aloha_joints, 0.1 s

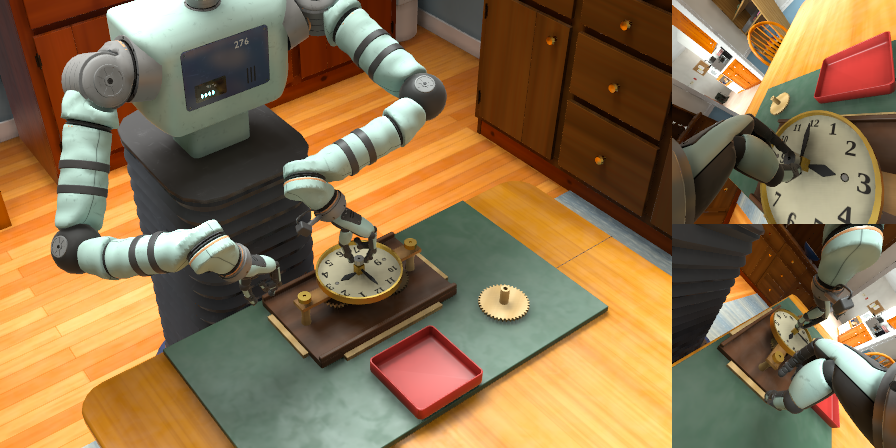R joints 29 35 -20 106 107 -106 -15, 413 -146 151, 0 1 -100, 0 100 1, 14, tips 13 21 104, 13 58 105, 5 36 62. L joints 73 26 -86 104 102 -141 -161, 415 69 125, 0 0 -100, -62 -79 0, 6, tips 13 -25 104, 13 -52 105, 6 -36 60. Torso joints 287. Base. Camera 1453 -682 1264, -64 43 -63, 58 81 -3
[1.272, 0.461, -1.497, 1.815, 1.772, -2.454, -2.806, 0.08, 0.013, -0.025, 0.104, 0.013, -0.052, 0.105, 0.006, -0.036, 0.060, 0.502, 0.606, -0.349, 1.846, 1.864, -1.857, -0.255, 0.17, 0.013, 0.021, 0.104, 0.013, 0.058, 0.105, 0.005, 0.036, 0.062, 0.287, 0.000, 0.000, 0.000]

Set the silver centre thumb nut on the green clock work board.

[1.338, 0.425, -1.541, 1.734, 1.921, -2.437, -2.640, 0.00, 0.015, -0.040, 0.099, 0.016, -0.037, 0.100, 0.006, -0.036, 0.057, 0.501, 0.607, -0.348, 1.844, 1.865, -1.857, -0.257, 0.17, 0.013, 0.020, 0.104, 0.013, 0.058, 0.105, 0.005, 0.036, 0.063, 0.287, 0.000, 0.000, 0.000]
